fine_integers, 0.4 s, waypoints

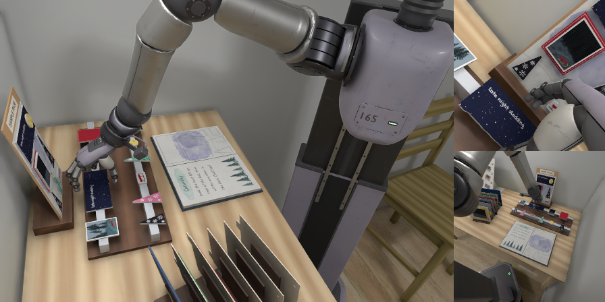R 298 -543 58, 1 0 -100, 64 -77 0, 66, tips 13 0 104, 20 79 105, 5 79 105, -8 34 55. Base. Camera 764 -127 623, -77 -20 -61, -33 94 11
29820,-54292,5753,29523,10642,82,6611,1271,-10,10429,2025,7861,10524,528,7861,10503,-848,3377,5545,0,0,0

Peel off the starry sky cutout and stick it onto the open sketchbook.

29845,-54329,3737,29521,10632,88,6630,1278,9,10428,2021,7883,10521,522,7894,10503,-848,3335,5586,3,-4,0
